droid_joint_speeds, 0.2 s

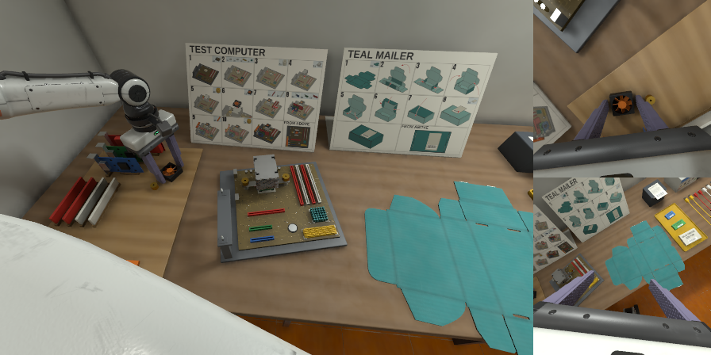R joints 120 56 -69 125 -72 107 -85, 369 -219 389, 42 3 -91, -34 -92 -19, 128. L joints 92 73 -111 90 90 -71 -80, 437 470 26, 0 0 -100, -99 11 0, 64. Torso joints 383. Base. Camera 140 31 527, 59 26 -77, 40 -92 0

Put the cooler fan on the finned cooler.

[0.00, 0.00, 0.00, 0.00, 0.00, 0.00, 0.00, 0.00, 0.01, 0.00, 0.00, 0.00, 0.00, -0.01, 0.00, 0.81, 0.000, 0.000, 0.000, 0.00]
